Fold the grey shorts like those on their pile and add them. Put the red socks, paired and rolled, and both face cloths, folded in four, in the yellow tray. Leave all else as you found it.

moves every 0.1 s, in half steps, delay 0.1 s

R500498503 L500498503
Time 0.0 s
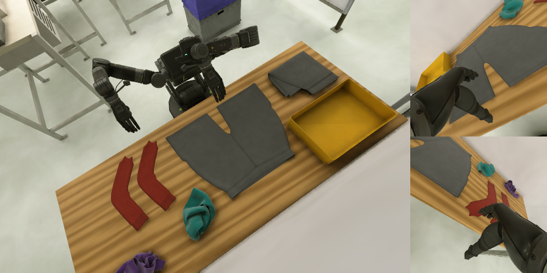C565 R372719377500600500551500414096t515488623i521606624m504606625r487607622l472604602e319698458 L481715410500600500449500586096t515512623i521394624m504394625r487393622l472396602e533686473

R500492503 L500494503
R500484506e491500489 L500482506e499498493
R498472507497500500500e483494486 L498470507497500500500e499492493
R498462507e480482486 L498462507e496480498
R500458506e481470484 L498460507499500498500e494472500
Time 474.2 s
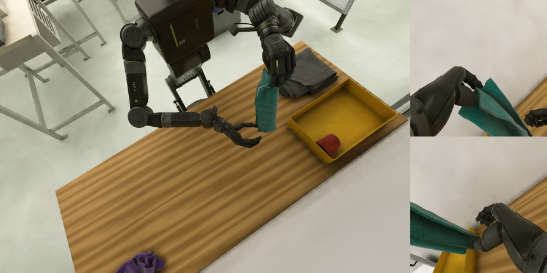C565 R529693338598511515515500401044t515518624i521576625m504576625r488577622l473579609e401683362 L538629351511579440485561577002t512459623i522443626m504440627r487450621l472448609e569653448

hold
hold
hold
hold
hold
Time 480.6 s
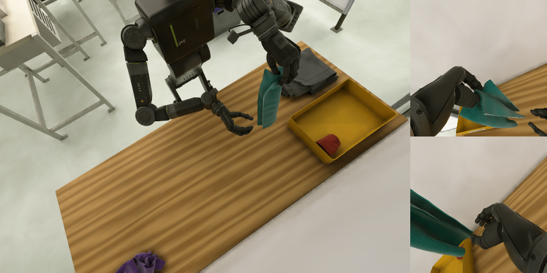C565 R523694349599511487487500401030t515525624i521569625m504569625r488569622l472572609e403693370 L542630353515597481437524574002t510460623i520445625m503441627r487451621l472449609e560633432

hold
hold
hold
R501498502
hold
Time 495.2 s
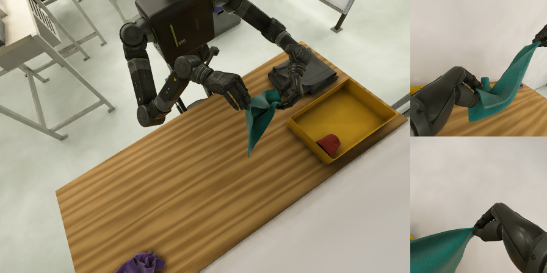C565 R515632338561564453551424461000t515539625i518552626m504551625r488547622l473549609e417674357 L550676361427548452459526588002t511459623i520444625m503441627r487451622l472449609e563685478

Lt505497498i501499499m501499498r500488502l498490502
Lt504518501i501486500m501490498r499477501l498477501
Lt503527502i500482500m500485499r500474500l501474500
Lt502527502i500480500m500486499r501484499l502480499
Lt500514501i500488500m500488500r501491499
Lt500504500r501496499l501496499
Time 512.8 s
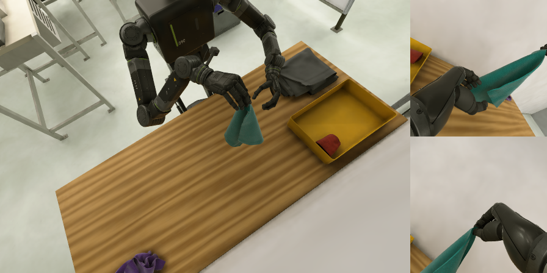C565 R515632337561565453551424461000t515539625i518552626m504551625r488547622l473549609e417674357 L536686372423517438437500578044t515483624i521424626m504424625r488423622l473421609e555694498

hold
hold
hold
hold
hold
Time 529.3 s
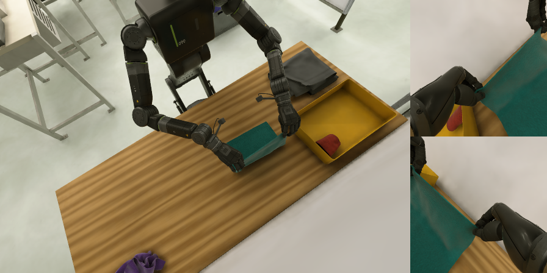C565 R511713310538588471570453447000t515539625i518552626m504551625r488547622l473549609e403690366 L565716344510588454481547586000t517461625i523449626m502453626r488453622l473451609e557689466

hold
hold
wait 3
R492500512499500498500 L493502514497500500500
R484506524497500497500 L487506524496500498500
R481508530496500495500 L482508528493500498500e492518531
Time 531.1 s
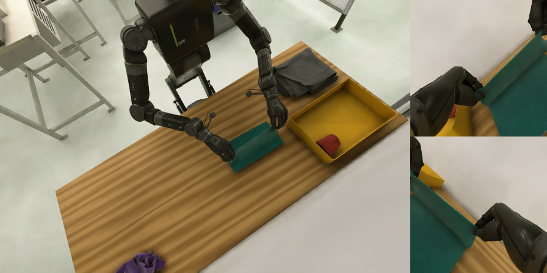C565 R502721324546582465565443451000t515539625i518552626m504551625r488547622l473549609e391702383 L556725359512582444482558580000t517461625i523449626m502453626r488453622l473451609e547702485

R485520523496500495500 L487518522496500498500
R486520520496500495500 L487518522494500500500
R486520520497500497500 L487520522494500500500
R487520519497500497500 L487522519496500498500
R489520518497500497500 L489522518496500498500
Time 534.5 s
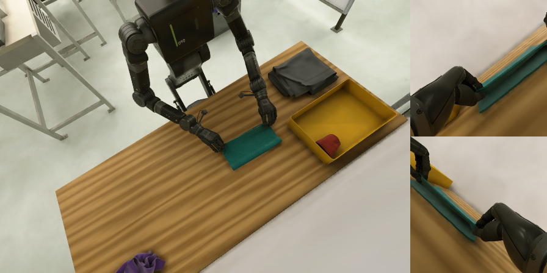C565 R491740341553574459559433455000t515539625i518552626m504551625r488547622l473549609e384713411 L550740369514574435484567573000t517461625i523449626m502453626r488453622l473451609e530711495

R503496497t502520492i502489496m500498498r499505501l499505501 L502496496t501482492i498509496m502501497r499496500l498495500
R505496496t501501497i503506500m500509499r500510500l498513501 L500496494t499499498i499493501m501490500r499487501l498485501
R503496495t500488499i502512500m500517501r499518500l499521501 L500496494t498512500i499487500m500486500r500483500l499478501
R505496496t499486499i501514499m500515500r500515500l500514499 L502498496t498515500i499486500m500483499l501485500
R503496497t499486500i501512499r500510500l501507499 L502498496t498514501i499487499m500487499r501492499
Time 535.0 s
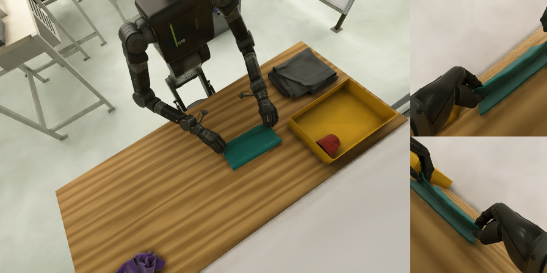C565 R492739341553574459559433455018t515531624i520562626m504565626r487563622l471567610e385713410 L550739368515574435484567573016t516469624i522437626m504439626r488437622l471432610e531711494

R503496497t500494500i501505499r501505500l501503499 L500496494t499506500i499495499m500494499r500495500l501499499
R503496497t500499500i500501500 L500496494t500501500m500498500
R503498497r500501500 Li500502500
R503500500 L499498498i500501500
L499498498
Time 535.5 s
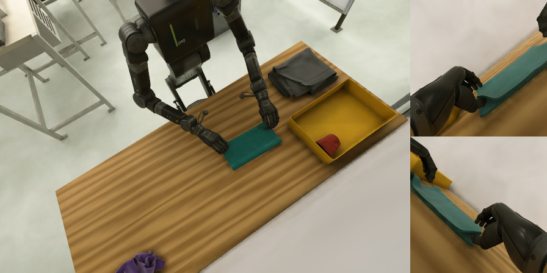C565 R493739340553574460559433455027t515526624i521567625m504568625r487568622l472570609e386713409 L550739367514574435484567573027t515474624i521433625m504432625r488433622l472431609e531711493

R500500500
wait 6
R502500499
hold
hold
R500498500
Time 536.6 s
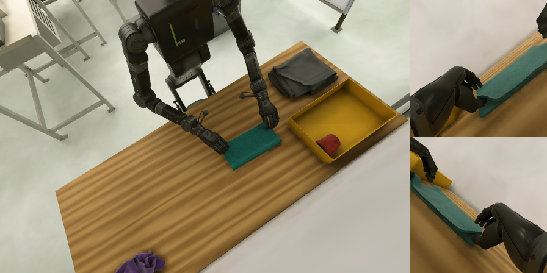C565 R493739340553574460559433455027t515526624i521567625m504568625r487568622l472570609e386713409 L550739367514574435484567573027t515474624i521433625m504432625r488433622l472431609e531711493

R492498506 L498498510
R480498520 L491498526
R470498526 L486500539
R467496523500498503500 L487500543
R470492515505494509500 L490496540504502502500
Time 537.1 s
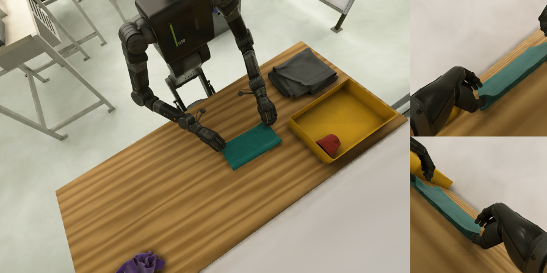C565 R486739345552575460561434455027t515526624i521567625m504568625r487568622l472570609e380712413 L548739375514574435484567573026t515474624i521433625m504432625r488433622l472431609e529711500

R478484505510486518500 L494490536513506502500
R482472494513484521500 L499482530520512502500
R482466491513484521500e451422384 L503472521521514503500
R484462493511484519500 L503464519522514505500
R484458493510486518500 L504458517521512503500
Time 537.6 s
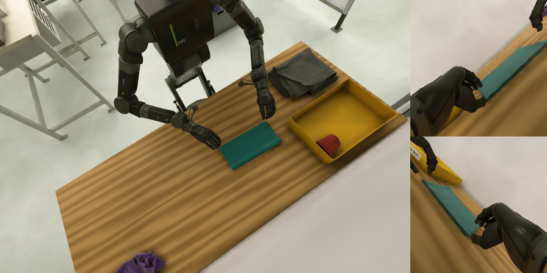C565 R482732345543586474576449459027t515526624i521567625m504568625r487568622l472570609e367695388 L547733382507584446490554584026t515474624i521433625m504432625r488433622l472431609e548698506

R488458495510488515500 L505458515520510502500
R489456493509488513500 L502456512518510503500
R488456492509490513500 L505454509515510503500
R491456492509490513500 L507456505515510503500
R492466494506492510500 L505464503511508501500
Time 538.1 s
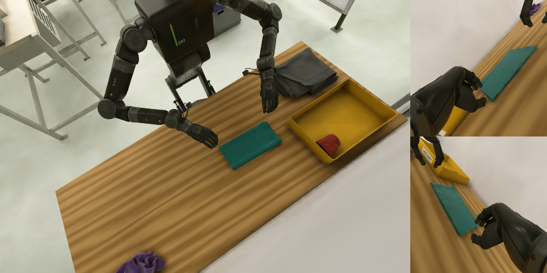C565 R478721343533593485586464463027t515526624i521567625m504568625r487568622l472570609e364678371 L548722386501592460498540592026t515474624i521433625m504432625r488433622l472431609e565681503

R496482498 L503480503506504500500
hold
hold
hold
R524500513500490506500t500494500i500507500m500506500r500507500l500506500 L510484512501504502500t500506500i500494500m500494500r500493500l500493500
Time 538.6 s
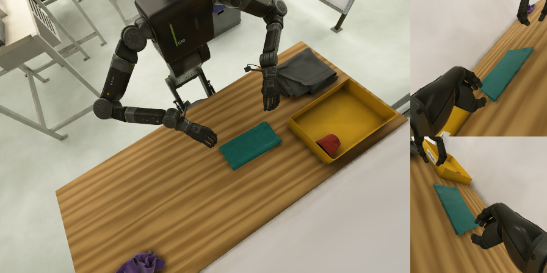C565 R478719343531594487587466465027t515526624i521567625m504568625r487568622l472570609e364675370 L548720387500593463499537593027t515474624i521432625m504432625r488432622l472430609e567678503

R550502525499478511500t500490500i500510500m500509500r500510500l500510500 L522470526503510500500t500512500i500488500m500489500r500490500l500489500
R561502532499474514500 L529466533504512499500t500516500i500484500m500485500r500486500l501487500
R560502533499474514500 L526466533507512499500r500488500
R558502534499474514500 L524466535506512500500l500495500
R558502534500474513500 L523466536506512500500l500496500
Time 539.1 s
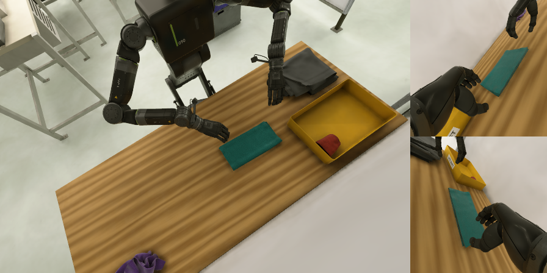C565 R494721352521598493597478488046t515516624i521577625m504577625r487578622l472580609e380676362 L556711396497594467510533594059t515490624i521416625m504416625r488415622l473415610e574662509

R557502533500476513500 L523468536507514499500
R557502533499476514500 L522470539507514499500
R558502534499474514500 L522472539506512500500
R557502533499474511500 L521474540506512500500
R557502533499476511500 L521472540506514500500
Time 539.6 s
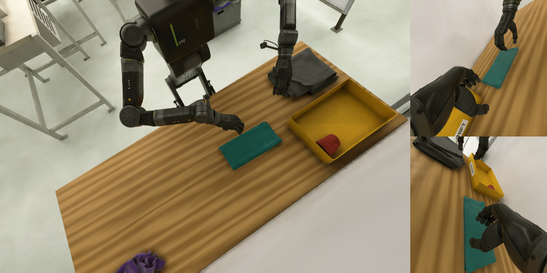C565 R508722360511599496599489509046t515516624i521577625m504577625r487578622l472580609e401676357 L562705405494596473520528594060t515491624i521416625m504416625r488415622l473413610e575649516

R557502533499476514500 L519474541504516499500
R557502533499474514500 L518476543504516499500
R558502534500474513500 L516476544504516499500
R555502534500476513500 L516478544504514499500
R555502534498476513500 L515478545504514499500
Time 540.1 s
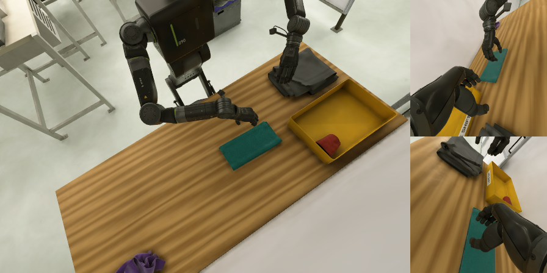C565 R525723370497600496594504534046t515516624i521577625m504577625r487578622l472580609e425673358 L568698418492597478534524591060t515491624i521416625m504416625r488415622l473413610e573641524

R557502533498474513500 L515480545504516499500
R553500531499476511500 L512482542504514499500
R531500521501486507500 L508488528504508499500
Re518490503
R496498498499500498500
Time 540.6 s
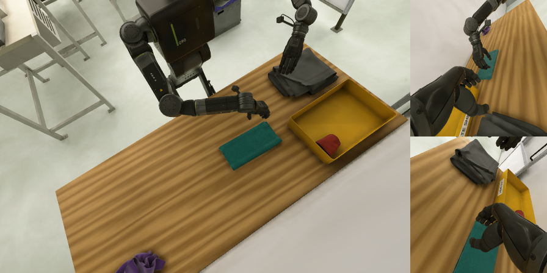C565 R534724376490599495588511547046t515516624i521577625m504577625r487578622l472580609e441670363 L571695426491598481542521588060t515491624i521416625m504416625r488415622l473413610e571636528

hold
hold
hold
hold
hold
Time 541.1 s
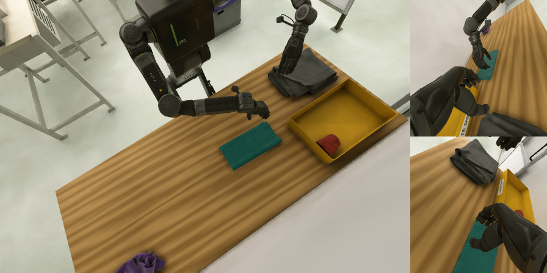C565 R534724376491599495588510547046t515516624i521577625m504577625r487578622l472580609e441669363 L570695425491598481542521588060t515491624i521416625m504416625r488415622l473413610e571637528

hold
hold
B504502500
B515507500
R500500500 B529513501
B540517501
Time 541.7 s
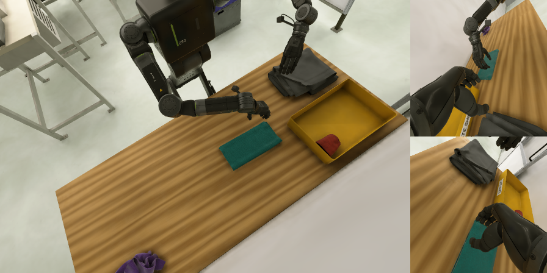C565 R539723373492599494588510547046t515516624i521577625m504577625r487578622l472580609e447670359 L575694423492598481542521588060t515491624i521416625m504416625r488415622l473413610e577637524

B543519501
B539517500
B530513500
B514506500
hold
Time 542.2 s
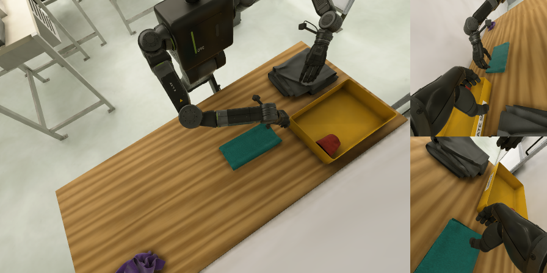C565 R558725361490599495588511547046t515516624i521577625m504577625r487578622l472580609e463670347 L594696410490598482542521589060t515491624i521416625m504416625r488415622l473413610e593636514

R488492508
hold
hold
hold
hold
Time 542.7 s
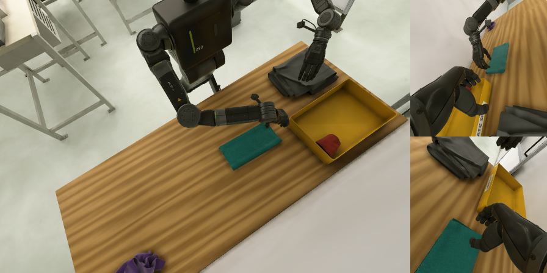C565 R556724362491599495588510547046t515516624i521577625m504577625r487578622l472580609e463670348 L592695412491598481542521588060t515491624i521416625m504416625r488415622l473413610e592637514

hold
hold
hold
R498516501
R502538499
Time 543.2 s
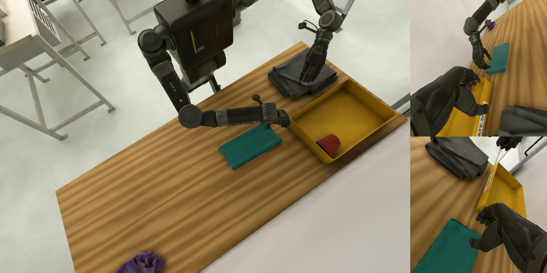C565 R556724362491599495588510547046t515516624i521577625m504577625r487578622l472580609e463670349 L592695412491598481542521588060t515491624i521416625m504416625r488415622l473413610e592636514

R500546500
R500544500498500501500
R500542500
R498540501
R498532501500500500500
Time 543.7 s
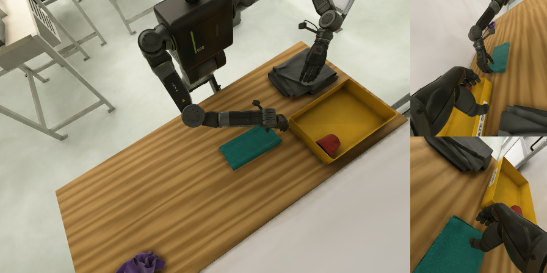C565 R557737362490599494588511547046t515516624i521577625m504577625r487578622l472580609e465675353 L592695411491598482542521589060t515491624i521416625m504416625r488415622l473413610e592637514

R498520501
R498514501
R497514500
R497514500
R497512500
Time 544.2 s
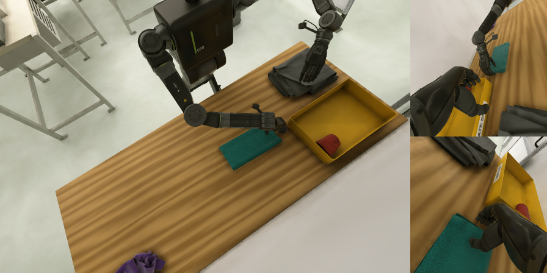C565 R557743362490599494587512547046t515516624i521577625m504577625r487578622l472580609e466678355 L592695411491598481542521588060t515491624i521416625m504416625r488415622l473413610e592637514

R497506500
R497502500
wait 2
Rt500505500i500495500m500496500r500495500l500496500
hold
Rt500505500m500496500r500494500l500496500
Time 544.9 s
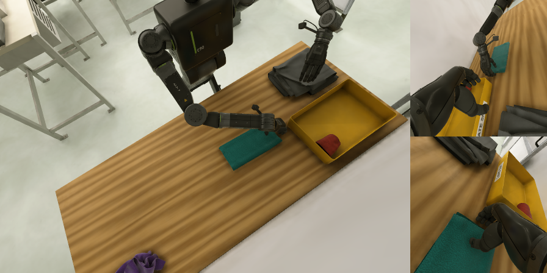C565 R557744362490599495588511547043t515518624i521575625m504575625r487575622l472578609e466678355 L592695411491598481542521588060t515491624i521416625m504416625r488415622l473413610e592637514

R497500500t500504500i500495500m500496500r500494500l500496500
Rt500504500m500496500r500494500l500495500
Rt500504500i500495500m500496500r500494500l500495500
Rt500504500i500495500m500496500r500494500l500495500
Rt500505500i500495500m500496500r500494500l500495500
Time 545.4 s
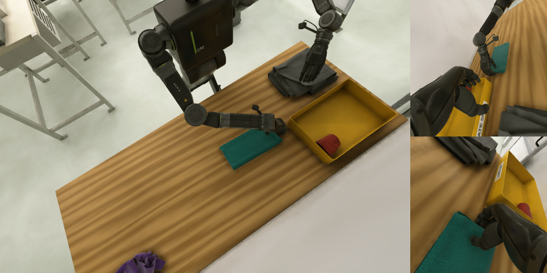C565 R557744362490599494588511547031t515522624i521568625m504568625r487565622l472570609e466678355 L592695411491598481542521588060t515491624i521416625m504416625r488415622l473413610e592637514

Rt500505500i500495500m500496500r500494500l500495500
Rt500506500i500495500m500496500r500494500l500494500
Rt500506500i500495500m500496501r500494500l500494500
Rt500507500i500495500m500496501r500494499l501494500
Rt500507499i500495500m500495500r500494499l501494500
